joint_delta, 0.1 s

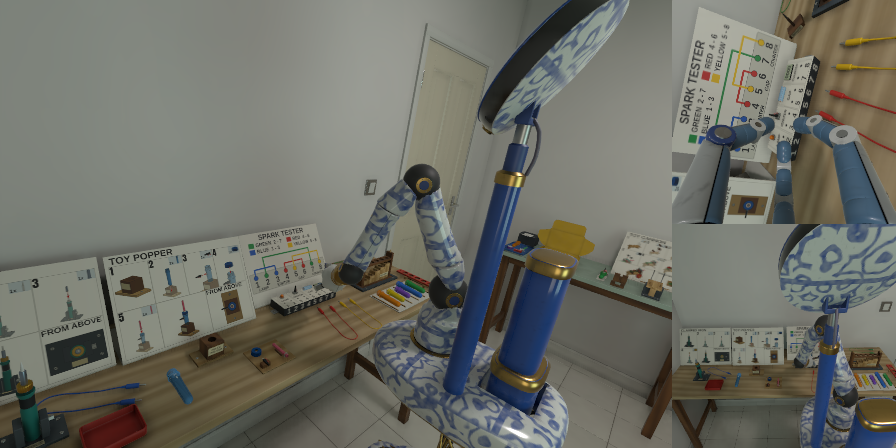R joints -43 18 -5 141 -97 50 -25, 470 75 157, 73 -41 -55, -48 27 -83, 26, tips 0 -21 147, 18 10 147, -18 10 147. Torso joints 517. Base. Camera -259 932 711, 61 -74 -29, -74 -66 13

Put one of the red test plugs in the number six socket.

R497525504504484505536499t500501500i500500500m500500500
